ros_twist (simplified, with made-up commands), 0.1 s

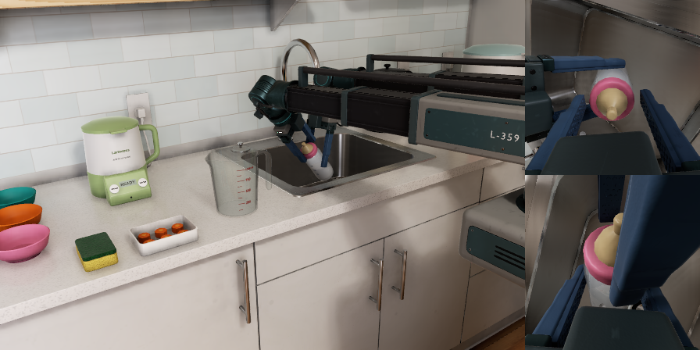R 763 128 942, -5 22 -97, 98 21 0, 54. L 753 166 991, 13 -63 -77, -35 70 -63, 62. Camera -271 901 1386, 81 -46 -35, -51 -86 -4

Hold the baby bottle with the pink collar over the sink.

right_twist: {linear: {x: -0.005, y: 0.010, z: 0.004}, angular: {x: 0.00, y: 0.00, z: 0.00}}
right_gripper: {position: 0.047}
left_twist: {linear: {x: 0.001, y: -0.004, z: -0.004}, angular: {x: 0.04, y: -0.04, z: 0.02}}
left_gripper: {position: 0.062}
